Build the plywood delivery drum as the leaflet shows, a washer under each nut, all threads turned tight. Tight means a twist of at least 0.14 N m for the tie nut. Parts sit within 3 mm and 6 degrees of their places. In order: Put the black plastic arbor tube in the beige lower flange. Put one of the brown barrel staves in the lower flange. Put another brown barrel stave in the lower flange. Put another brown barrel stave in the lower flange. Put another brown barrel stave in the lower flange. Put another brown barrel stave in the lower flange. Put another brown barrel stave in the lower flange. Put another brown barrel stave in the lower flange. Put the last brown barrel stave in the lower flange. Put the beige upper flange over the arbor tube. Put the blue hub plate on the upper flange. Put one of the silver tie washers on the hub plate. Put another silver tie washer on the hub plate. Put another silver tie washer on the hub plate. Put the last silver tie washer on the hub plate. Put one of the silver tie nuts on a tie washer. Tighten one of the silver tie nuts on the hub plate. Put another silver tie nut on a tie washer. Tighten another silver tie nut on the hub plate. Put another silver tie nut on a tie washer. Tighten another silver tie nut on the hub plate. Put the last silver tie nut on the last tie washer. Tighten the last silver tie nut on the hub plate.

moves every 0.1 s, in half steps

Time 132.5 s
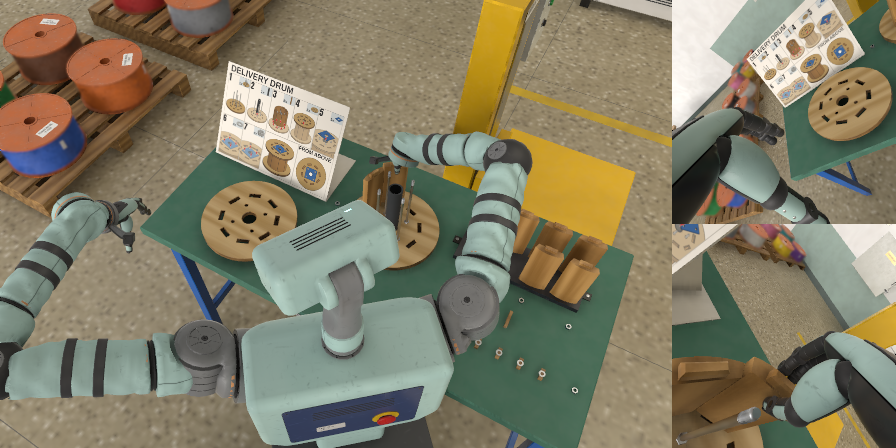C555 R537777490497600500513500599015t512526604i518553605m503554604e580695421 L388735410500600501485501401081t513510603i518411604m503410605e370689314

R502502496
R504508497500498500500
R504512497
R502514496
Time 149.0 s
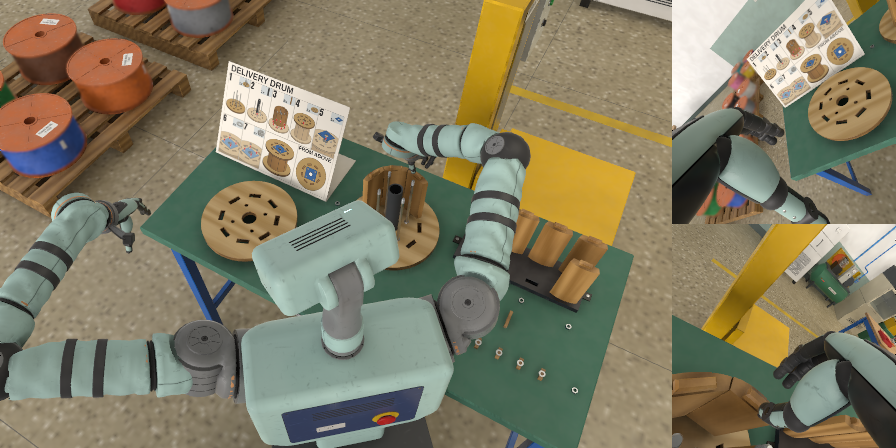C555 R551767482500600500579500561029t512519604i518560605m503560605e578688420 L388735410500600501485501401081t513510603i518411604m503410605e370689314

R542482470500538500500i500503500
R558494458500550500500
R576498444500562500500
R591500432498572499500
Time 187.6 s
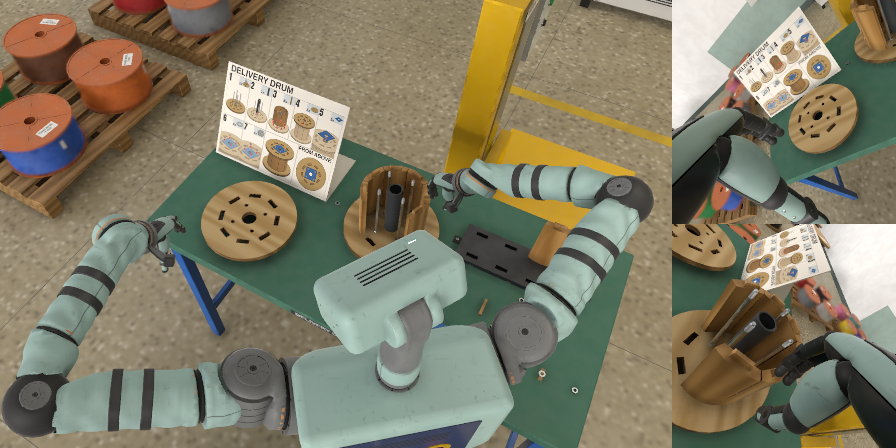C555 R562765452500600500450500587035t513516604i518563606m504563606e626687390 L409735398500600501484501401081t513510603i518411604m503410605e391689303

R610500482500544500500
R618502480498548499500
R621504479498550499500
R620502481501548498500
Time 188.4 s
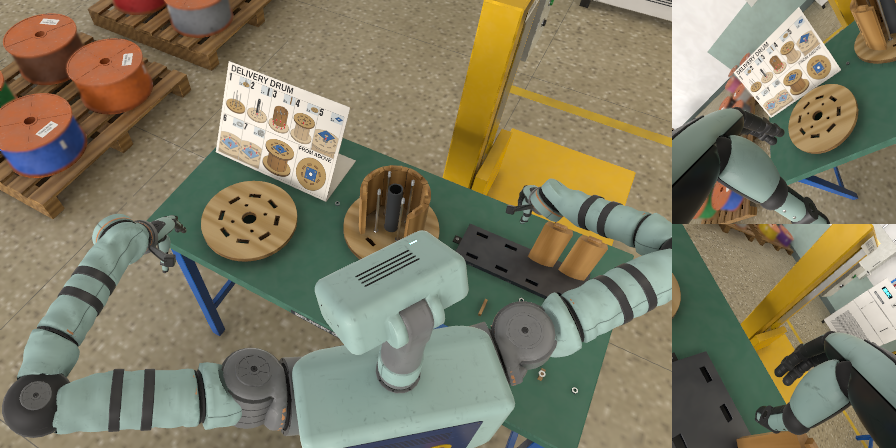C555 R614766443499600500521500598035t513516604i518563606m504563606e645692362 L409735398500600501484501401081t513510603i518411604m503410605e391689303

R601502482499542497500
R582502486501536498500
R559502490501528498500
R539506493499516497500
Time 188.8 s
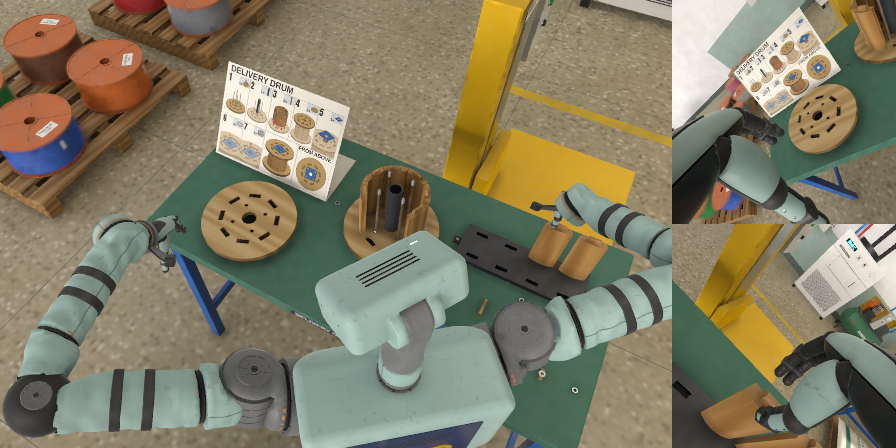C555 R633767440499600500547500588035t513516604i518563606m504563606e648693356 L409735398500600501484501401081t513510603i518411604m503410605e391689303

R522510496498506499500
R511506497
hold
hold
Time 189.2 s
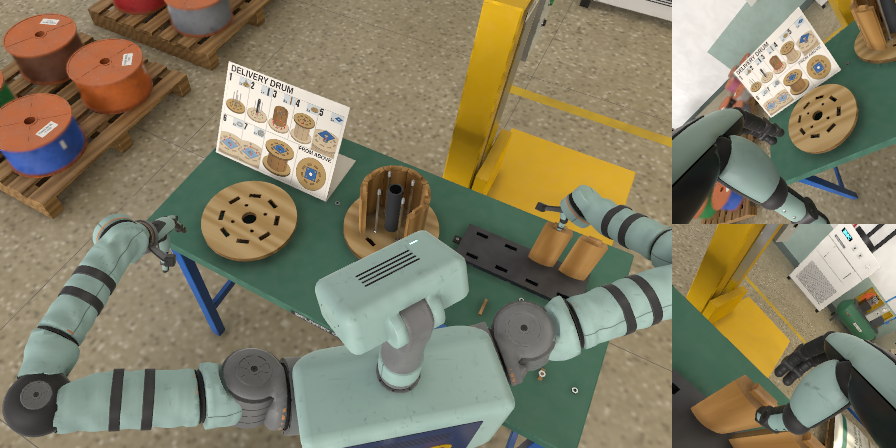C555 R636769440500600499549501587035t513516604i518563606m504563606e648693356 L409735398500600501484501401081t513510603i518411604m503410605e391689303

hold
hold
hold
R498494499
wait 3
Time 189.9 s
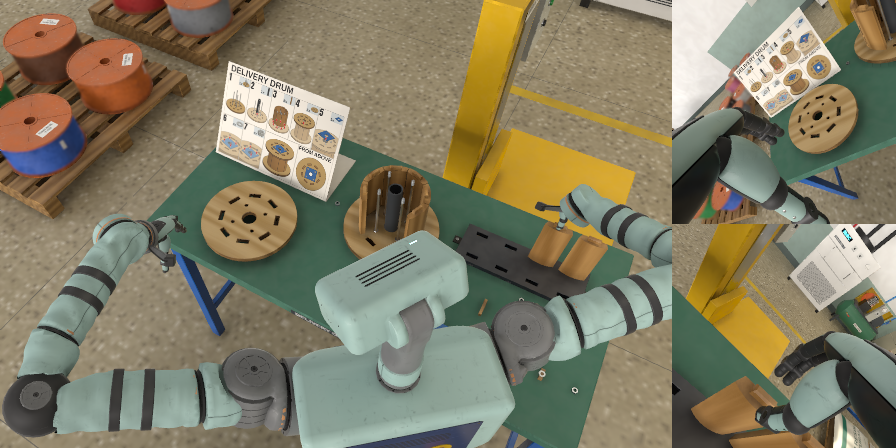C555 R636769440500600499549501587035t513516604i518563606m504563606e648693356 L409735398500600501484501401081t513510603i518411604m503410605e391689303

R501520498
R503542499
R503546499500502500500
R501538498
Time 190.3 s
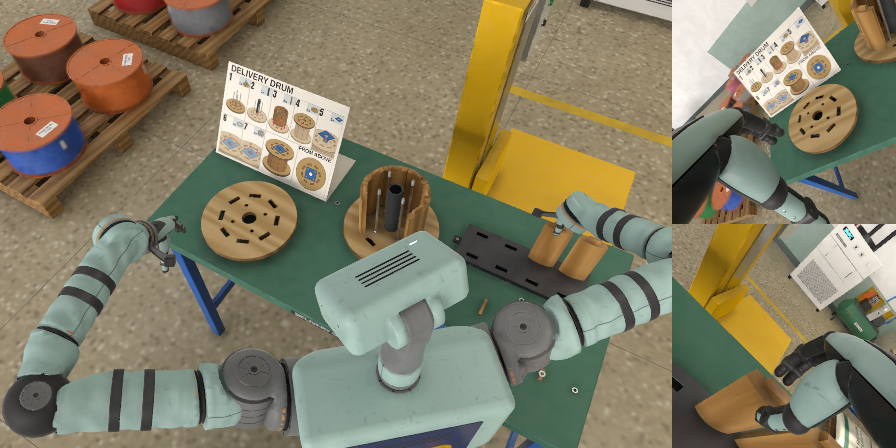C555 R636775440500600499549501587035t513516604i518563606m504563606e647694360 L409735398500600501484501401081t513510603i518411604m503410605e391689303

R499520497
R499504497
hold
Rt500503500i500497500m500497500
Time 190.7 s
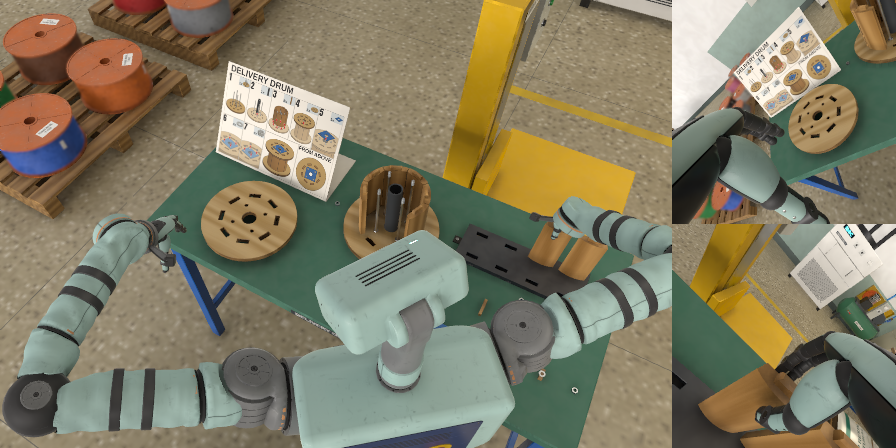C555 R636780440500600499550501587035t513516604i518563606m504563606e646695362 L409735398500600501484501401081t513510603i518411604m503410605e391689303

Rt500508500i500491500m500491500
Rt500512500i500487500m500487500
Rt500507500i500496500m500497500
Rt500506499i500495499m500498499
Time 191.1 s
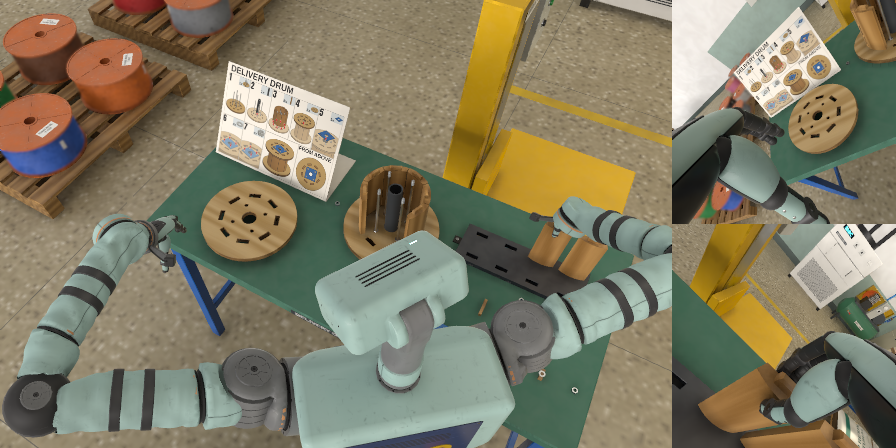C555 R636780440500600499550501587018t513523605i518554606m504554606e646695362 L409735398500600501484501401081t513510603i518411604m503410605e391689303

Rt501512496i500492497m500496498
Rt502518493i499487495m500492497
Ri499487495
Rt502518494i499487495m500492497
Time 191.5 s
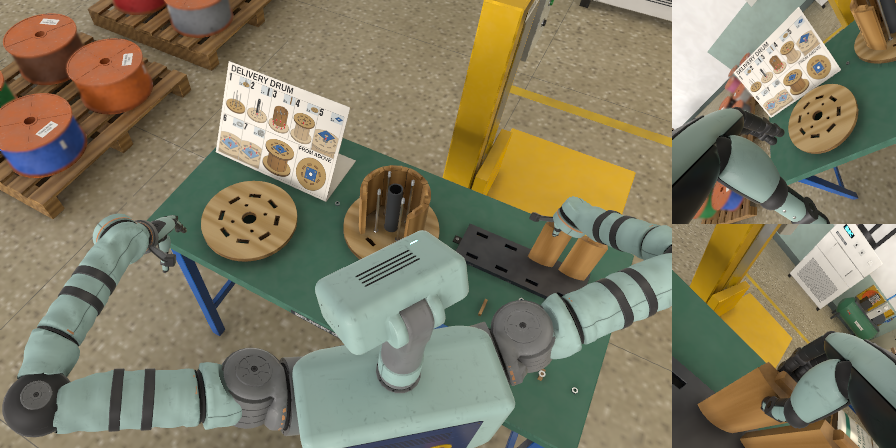C555 R636780440500600499550501587015t513526604i517552605m504553605e646695362 L409735398500600501484501401081t513510603i518411604m503410605e391689303

R499488497
R499480497m500493497
R501476498i500488496
R501474498
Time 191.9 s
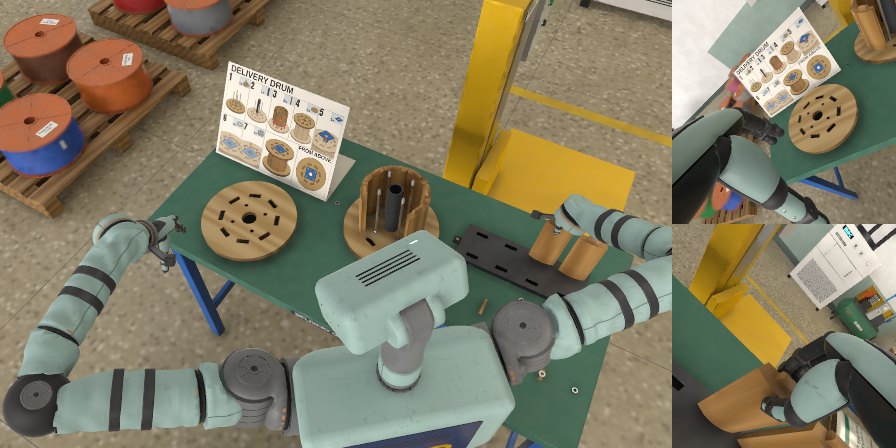C555 R636777440500600499550501587015t513525604i518552605m503553605e647694360 L409735398500600501484501401081t513510603i518411604m503410605e391689303

R499478497
R499482497
hold
hold
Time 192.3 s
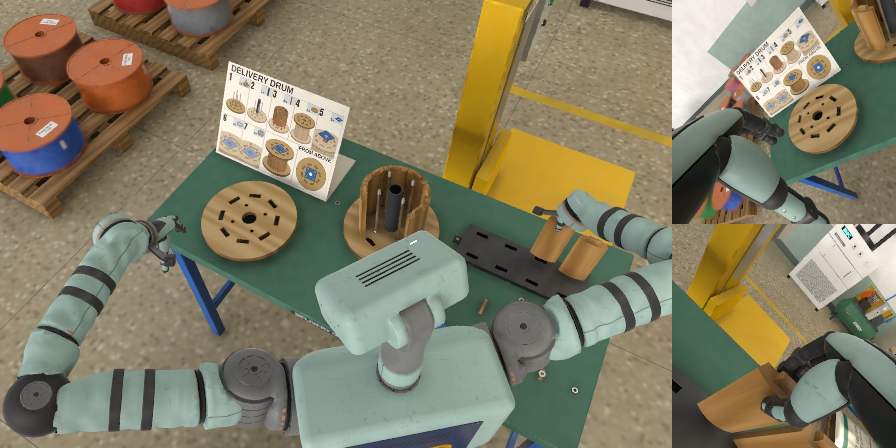C555 R636774440500600499550501587015t513525604i518552605m503553605e647694358 L409735398500600501484501401081t513510603i518411604m503410605e391689303

hold
R472496493500496500500
R443496489500492500500
R423496488500490500500
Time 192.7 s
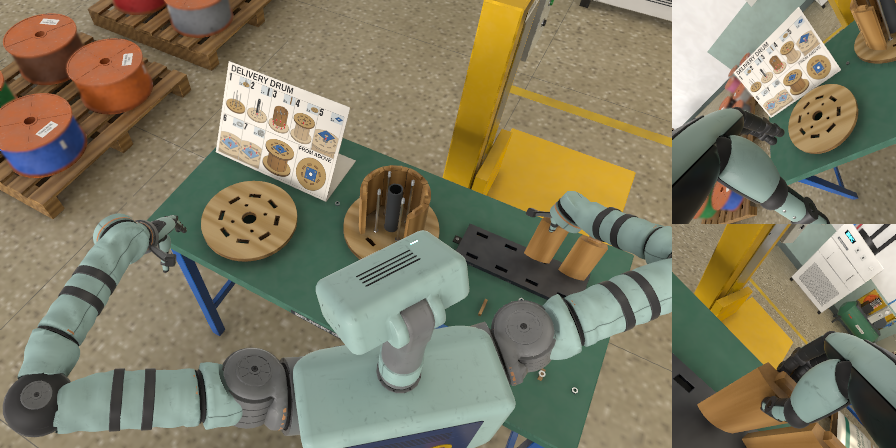C555 R632774439500600499548501588015t513525604i518552605m503553605e647694359 L410735398500600501484500401081t513510603i518411604m503410605e391689303

R411496486500490500500
R406494486502488501500
R409496485500488500500e482492540
R409496485500488500500
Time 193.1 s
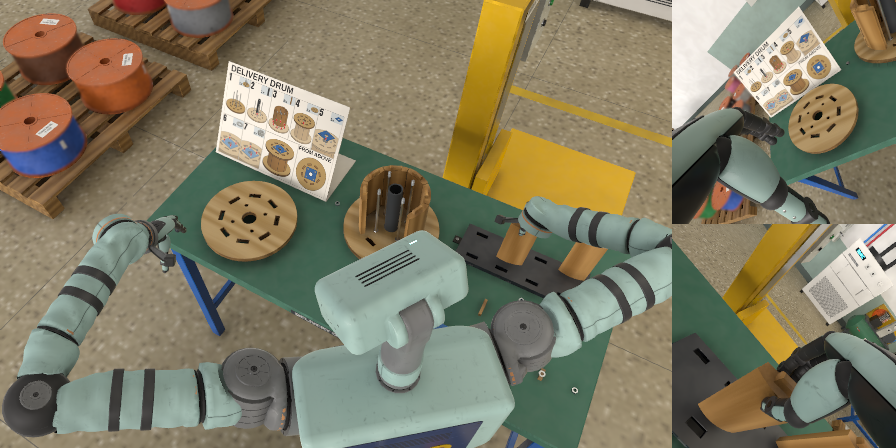C555 R609774437501600500540500592015t513525604i518552605m503553605e644693367 L409735398500600501484501401081t513510603i518411604m503410605e391689303

R408496487500488500500
R406498486499488502500
R408498487499488502500
R407496488499488502500
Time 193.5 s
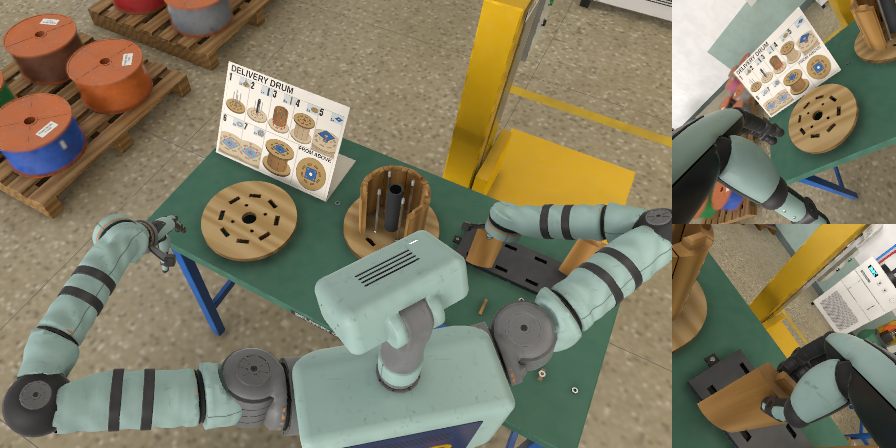C555 R589774434500600500531500595015t513525604i518552605m503553605e637692379 L409735398500600501484501401081t513510603i518411604m503410605e391689303

R407496488500488500500e447492565
R408496491500488500500
R407496493499488502500
R406498495499488502500
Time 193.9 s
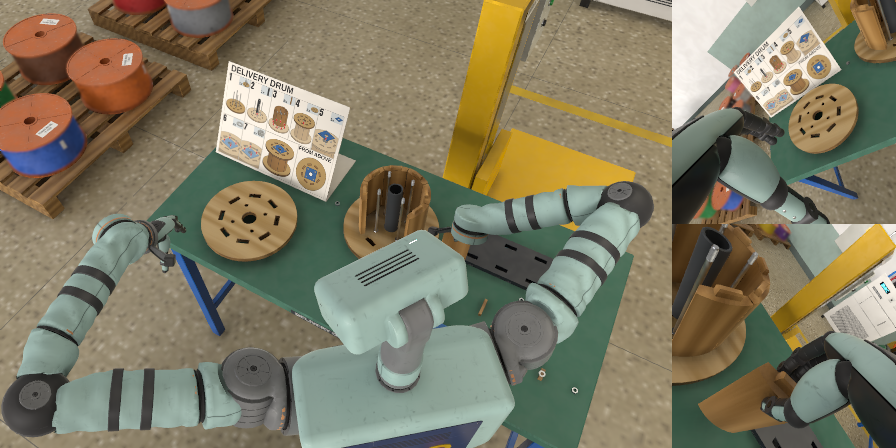C555 R568773433500600499522501597015t513525604i518552605m503553605e625691393 L409735398500600501484500401081t513510603i518411604m503410605e391689303

R409498498502488501500
R411496502502488501500
R415496508499488502500
R426498516499490502500
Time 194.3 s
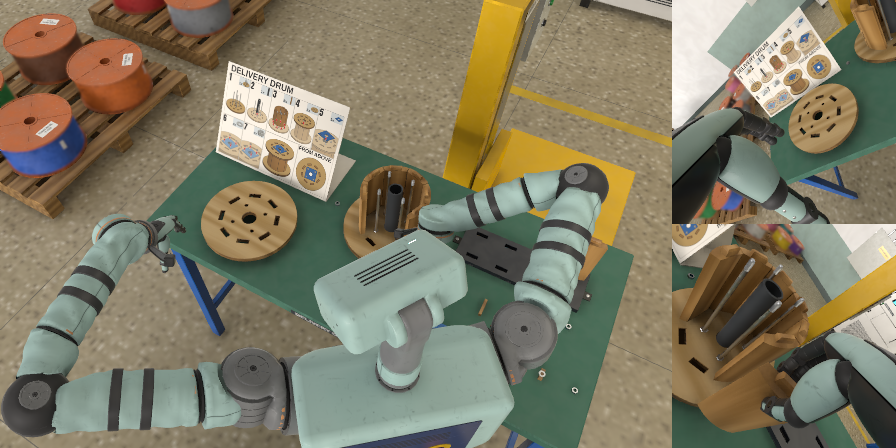C555 R550774433501600500515500599015t513525604i518552605m503553605e609692404 L409735398500600501484501401081t513510603i518411604m503410605e391689303

R437498522502492501500
R450500528502494501500
R460500534
R469500538501496503500
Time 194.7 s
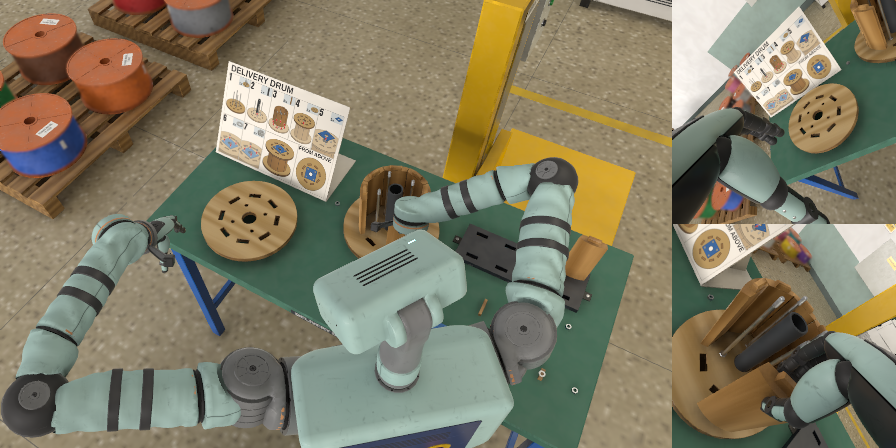C555 R535774440501600499509501600015t513525604i518552605m503553605e598694409 L409735398500600501484501401081t513510603i518411604m503410605e391689303

R477500536t501519494
R489500521502498501500
R499498506
hold
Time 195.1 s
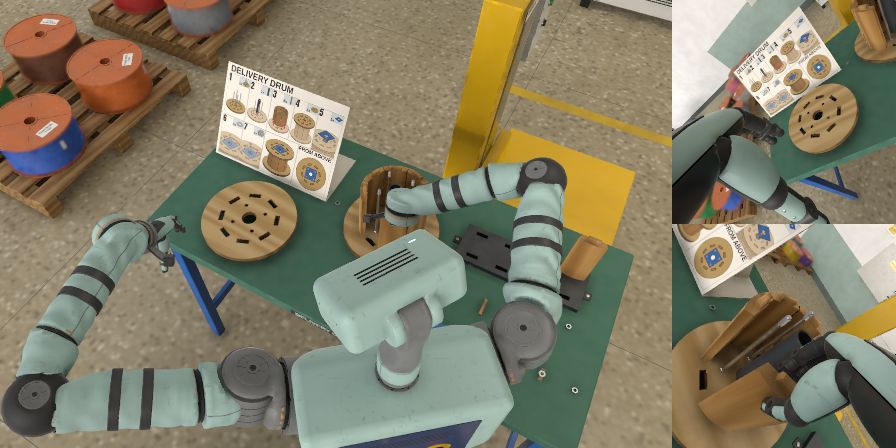C555 R531775446500600500508500600015t513525604i518552605m503553605e595696410 L409735398500600501484501401081t513510603i518411604m503410605e391689303

hold
hold
hold
R505498498
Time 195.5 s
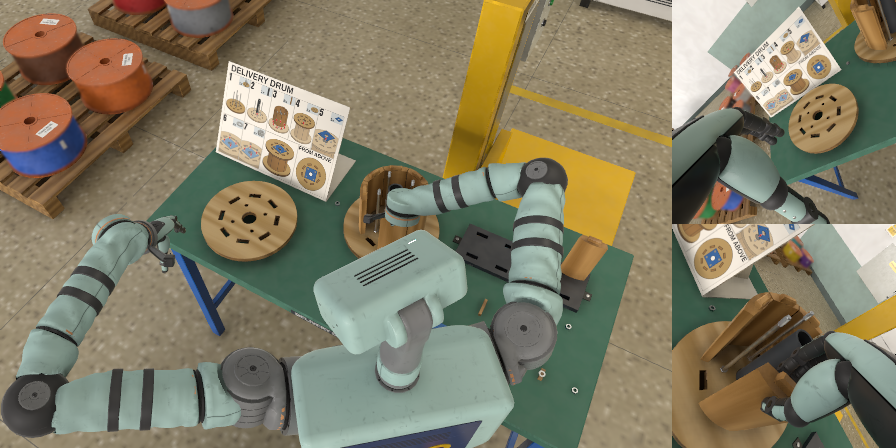C555 R531775446500600500508500600015t513525604i518552605m503553605e595696410 L409735398500600501484501401081t513510603i518411604m503410605e391689303

hold
hold
hold
R504498505498500499500
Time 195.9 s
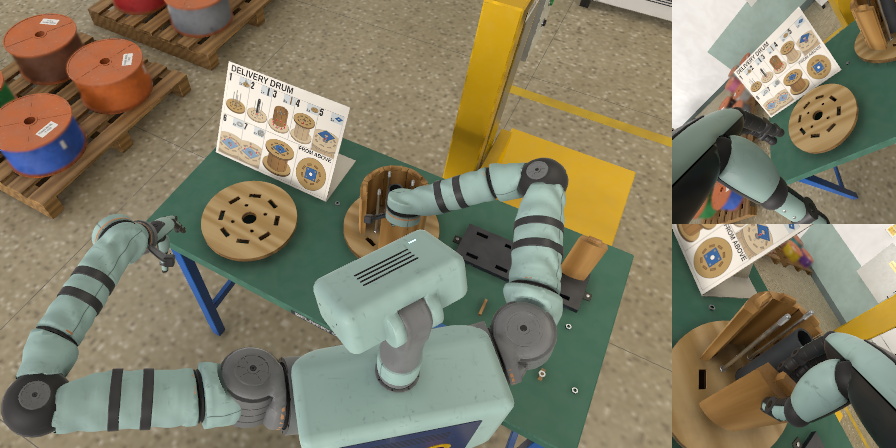C555 R532775446500600500508500600015t513525604i518552605m503553605e595696410 L409735398500600501484501401081t513510603i518411604m503410605e391689303

R503498511496502498500
R503500511
R504502506
R504502502
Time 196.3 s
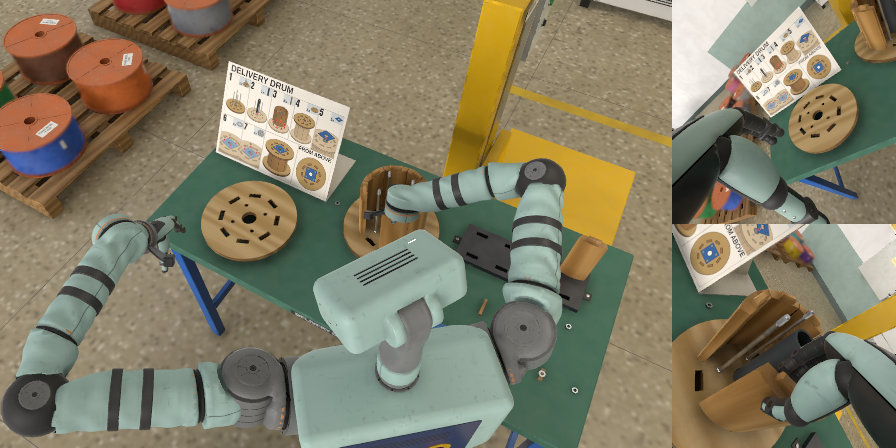C555 R532776448501600498509502600015t513525604i518552605m503553605e595697410 L409735398500600501484501401081t513510603i518411604m503410605e391689303

hold
hold
R502496496
hold
hold
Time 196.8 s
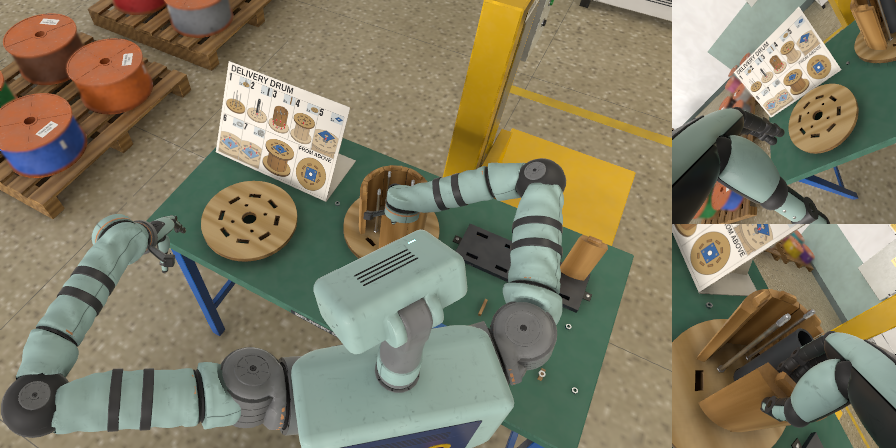C555 R532776448501600498509502600015t513525604i518552605m503553605e595697410 L409735398500600501484501401081t513510603i518411604m503410605e391689303

R503504499
R501512498
R501514498499500502500
R503512499
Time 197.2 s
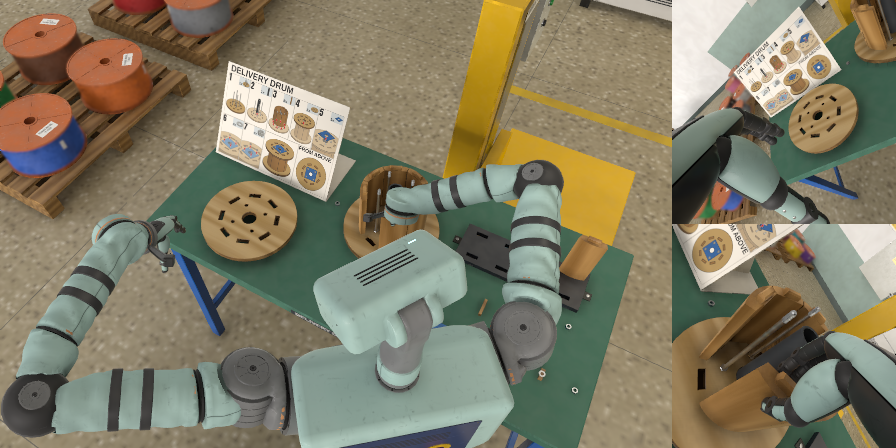C555 R532779448501600498509502600015t513525604i518552605m503553605e594699411 L409735398500600501484501401081t513510603i518411604m503410605e391689303

R503506499
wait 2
Rt501510497i499494498m500497499
Rt500501500i500499500m500499500
Rt500499500i500501500m500501500
Rt500499500i500502500m500502500
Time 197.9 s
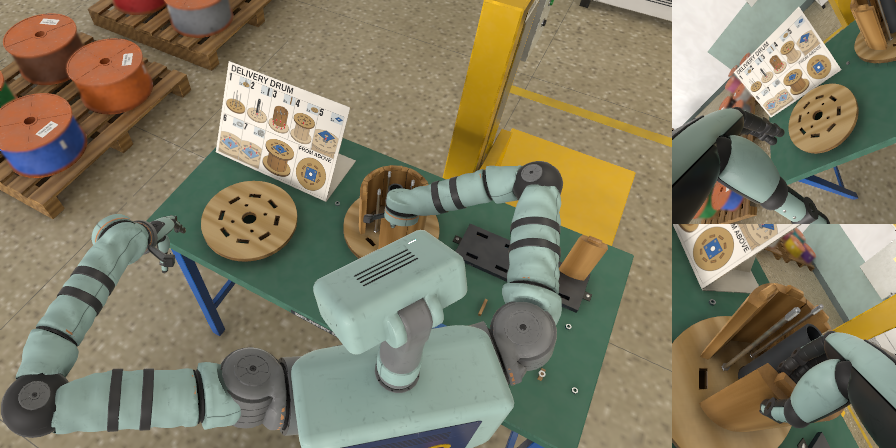C555 R532780448500600498509502600018t512523605i518553605m503554605e594699411 L409735398500600501484501401081t513510603i518411604m503410605e391689303

Rt500499500i500502500m500503500
Rt500498500i500503500m500503500
Rt500496500i500505500m500504500
hold
